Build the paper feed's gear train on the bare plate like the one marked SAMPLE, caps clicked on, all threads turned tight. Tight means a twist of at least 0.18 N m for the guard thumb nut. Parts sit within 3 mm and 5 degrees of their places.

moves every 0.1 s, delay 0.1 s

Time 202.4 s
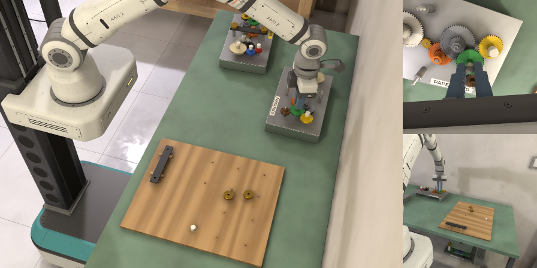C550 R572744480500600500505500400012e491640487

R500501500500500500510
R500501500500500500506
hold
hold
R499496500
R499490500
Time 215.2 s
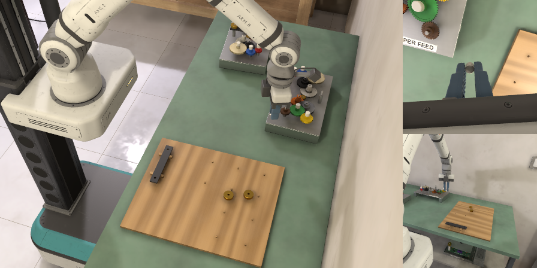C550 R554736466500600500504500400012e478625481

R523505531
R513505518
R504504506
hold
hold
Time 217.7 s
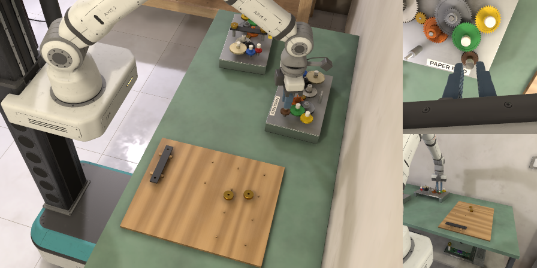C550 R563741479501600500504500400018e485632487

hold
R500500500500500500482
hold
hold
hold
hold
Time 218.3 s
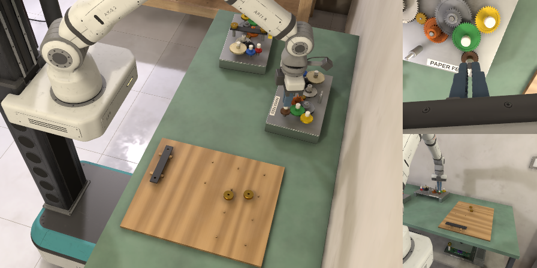C550 R563741479501600500504500400001e485632487

hold
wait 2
R500504500
R500508500
R500511500
R500512500
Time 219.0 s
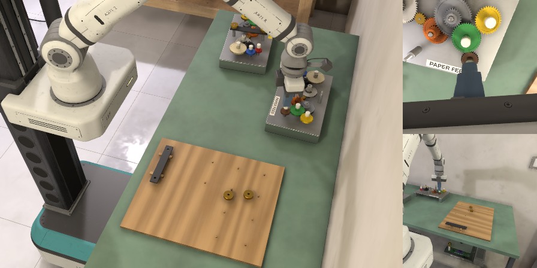C550 R563742479501600500504500400000e486632487

R499517500
R499522500
R500522500
hold
hold
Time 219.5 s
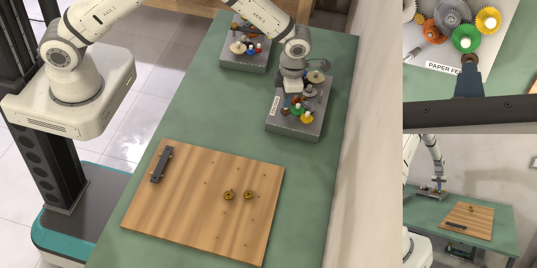C550 R563742479502600500504500400000e486633487

R500509500
R500499500500500502519
R500497500
hold
hold
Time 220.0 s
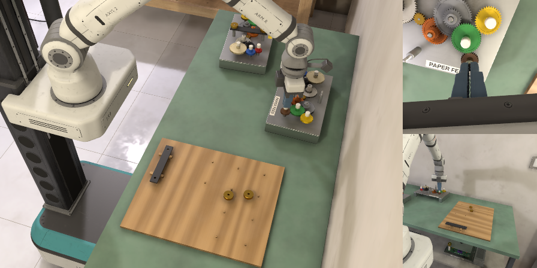C550 R563742479500600500504500400006e486633487

R500499500
hold
hold
R500503500
R500506500
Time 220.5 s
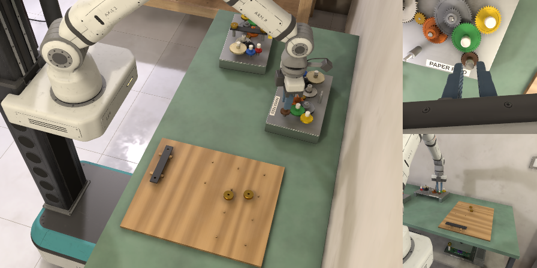C550 R563742479500600500504500400019e486632487

R500506500
R500503500
hold
R499500500500500500481
hold
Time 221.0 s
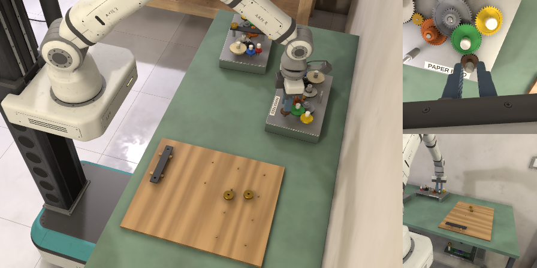C550 R563744479500600500504500400019e486633487

R500500500
R500500500
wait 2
R500499500
hold
R500498500
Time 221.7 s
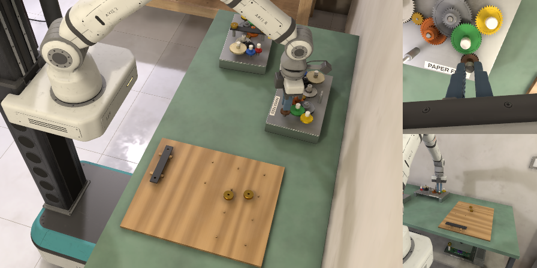C550 R563744479500600500504500400012e486633487

hold
hold
R500497500501500500510
hold
hold
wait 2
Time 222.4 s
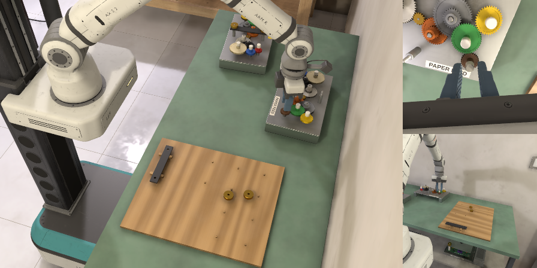C550 R563743479500600501504501400022e486633487

R500501500
hold
hold
R499488500
R496477498500502500510
R486476493499509500500
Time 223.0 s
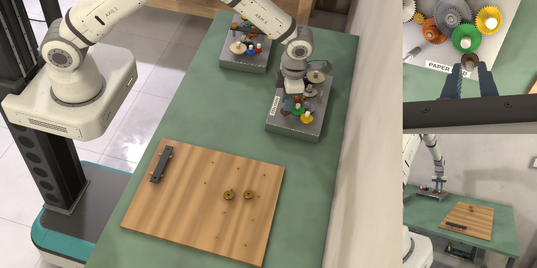C550 R563743479500600501504501400022e486632487

R474487488500515500500
R468496485500519500500
R467501484500520500500
R467504485500520500500
R468505485500520500500
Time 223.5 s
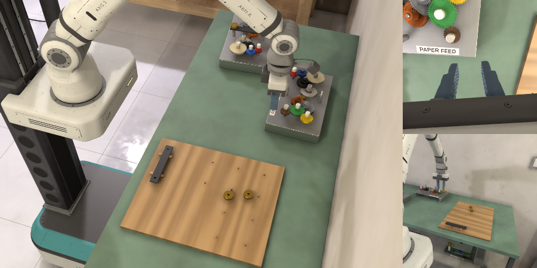C550 R553735474501600500483500402032e476623484

R468505484500520501500
R467506484500520501500
R467507484500520500500
R467507485500519500500
R468507485500519501500
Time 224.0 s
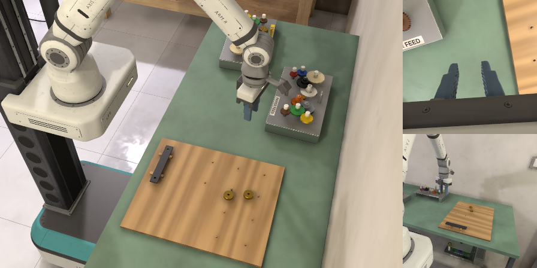C550 R534739466501600500446501416032e468616481

R468507484500520501500
R468508484500520500500
R467507484500520500500
R467507485500520501500
R468508485499520501500
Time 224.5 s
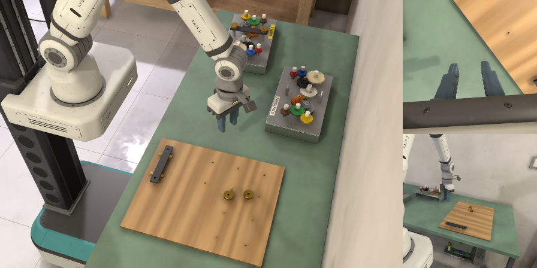C550 R517743458501600500420501440032e461613477

R468508484499519500500
R467507484500519500500
R467507484500520500500
R468507484500520500500
R468508485500520500500
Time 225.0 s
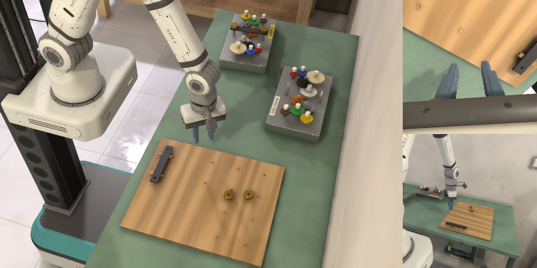C550 R500747450501600500404500472032e454610472

R467507485500520501500
R467507484500519501500
R468507484499519500500
R468508485499520500500
R469507486500519500500
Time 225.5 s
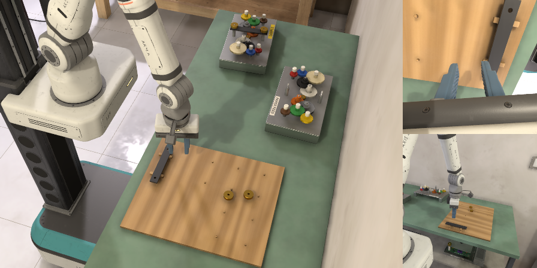C550 R484751442500600500400500507032e449609466

R475506488500515501500
R482504491500510501500
R491502495500505500500
R497500499500502500500
hold
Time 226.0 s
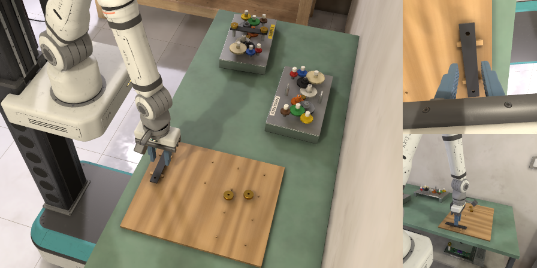C550 R472753437500600500405500530032e445609462

hold
R500506500
R500512500500499500500
R500515501
R500513501
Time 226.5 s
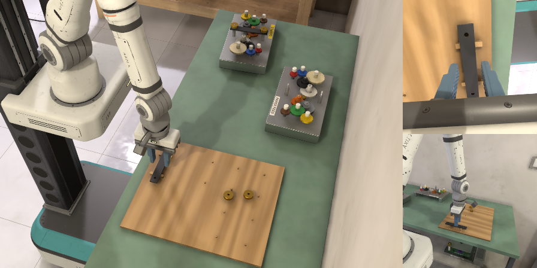C550 R472755437500600500405500530032e447610460

R500508501
R500504500
hold
hold
R500500500500500500468
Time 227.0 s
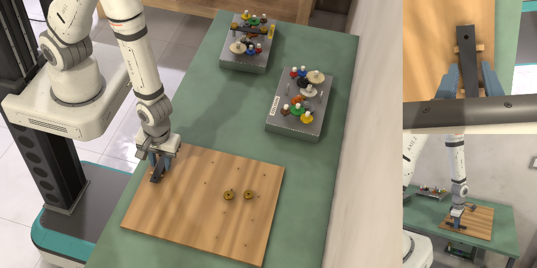C550 R472759437500600500404500529032e450613458

hold
hold
hold
hold
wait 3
R500488500
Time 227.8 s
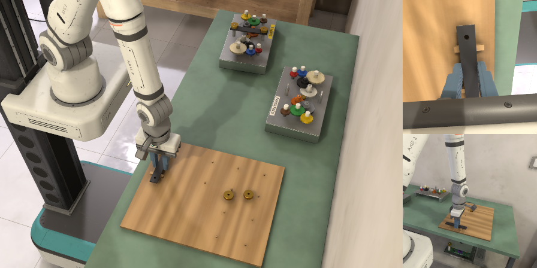C550 R472759437500600500404500529021e450613458

R503477502500499500500
R514470509500494500500
R528471516500488500500
R540478522500484500500
R545486525500482500500
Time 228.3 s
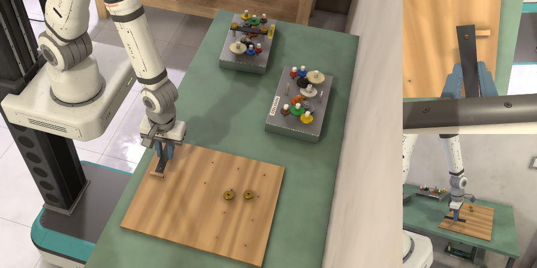C550 R478749440500600499402500521021e445607466

R546491526501481500500
R547492526501481500500
R546491526501481499500
R546490526500481499500
R546491526500482499500
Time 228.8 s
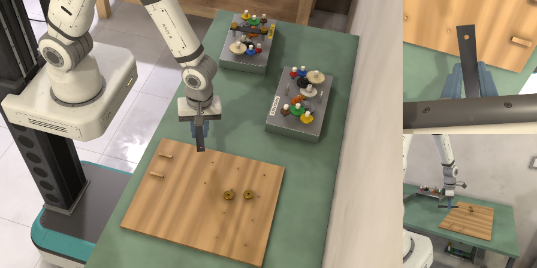C550 R499744452499600500400499492021e453609475

R546491526500482500500
R546491526501481500500
R546491526501481499500
R546493526500481499500
R546495526500481499500
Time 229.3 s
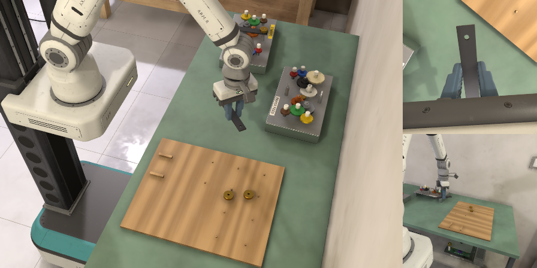C550 R526738466500600500410500456021e463613481

R546497525500482500500
R545499525501482500500
R545500526501481500500
R546500526500481499500
R546500526500481499500
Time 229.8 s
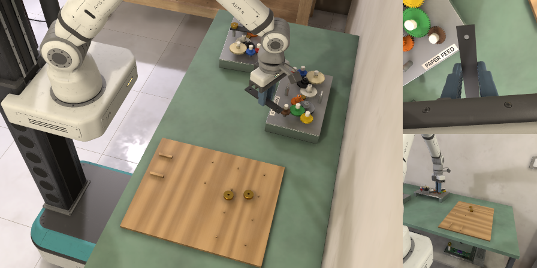C550 R549737480500600500430500429021e476622487

R546500525500481499500
R545500526500482499500
R544500525500482499500
R538500522500484500500
R529500516501488500500
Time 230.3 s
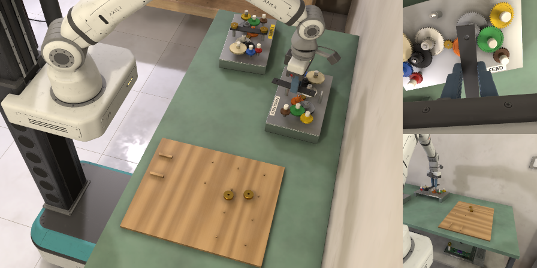C550 R573737493500600500457500410021e490637493

R516501509501494499500
R505502503500498499500
R500501500
hold
hold
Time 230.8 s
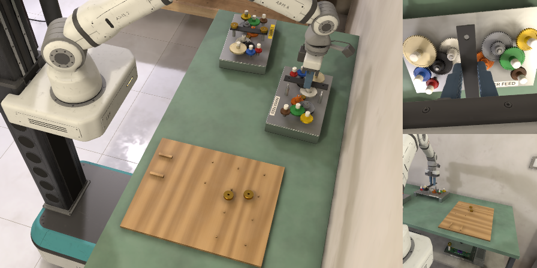C550 R581738497500600500468500405021e495644496

R500503499
R501507499
R501509499
R500507500
R500505500
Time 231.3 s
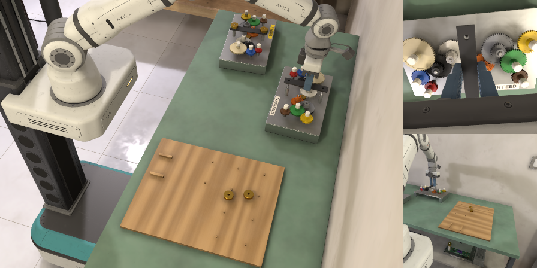C550 R582740497500600500467500405021e496646495

R500505500
hold
hold
hold
R500503500
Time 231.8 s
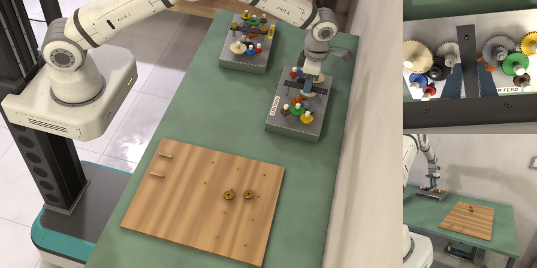C550 R582742497500600500467500405021e496647495

R500506500
R500508500
R500506500
R500505500
R500503500
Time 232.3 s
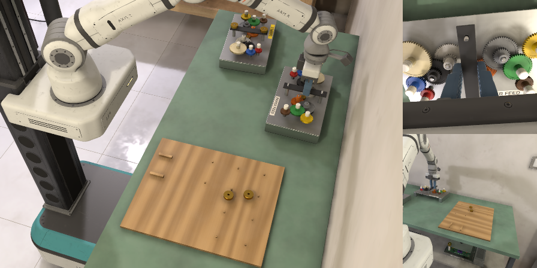C550 R582745497500600500467500405021e497648495

R500502500
hold
hold
R500500500500500500510
R500500500500500500508
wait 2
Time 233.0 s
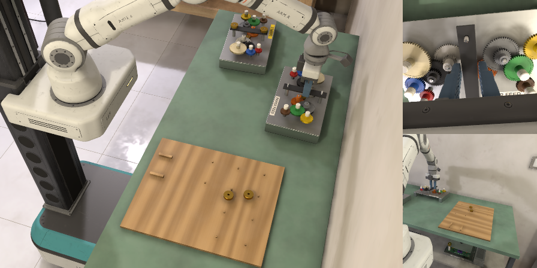C550 R582746497500600500467500405024e497648495

hold
hold
R499487500
R498475498500499500507
R491471485500494500500
R482477469500488500500
